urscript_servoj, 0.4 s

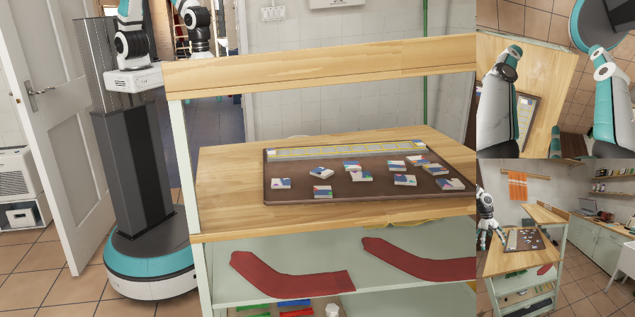R joints 7 17 117 0 47 -97, 517 -54 226, 0 0 -100, 0 100 0, 158, tips 0 -90 147, 85 -28 147, 53 73 147, -53 73 147, -85 -28 147. Torso joints 733. Base. Camera 1414 -963 496, -60 70 -38, 78 62 -9
servoj([0.1219, 0.2896, 2.0373, 0.0003, 0.8155, -1.6928])
rq_move(0)
set_thumb([0.000, -0.090, 0.147])
set_index([0.085, -0.028, 0.147])
set_middle([0.053, 0.073, 0.147])
set_ring([-0.053, 0.073, 0.147])
set_little([-0.085, -0.028, 0.147])
set_torso([0.733])
set_base([0.000, 0.000, 0.0000])

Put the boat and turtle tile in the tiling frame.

servoj([0.1233, 0.2885, 2.0383, 0.0008, 0.8153, -1.6946])
set_base([0.001, 0.024, -0.0442])
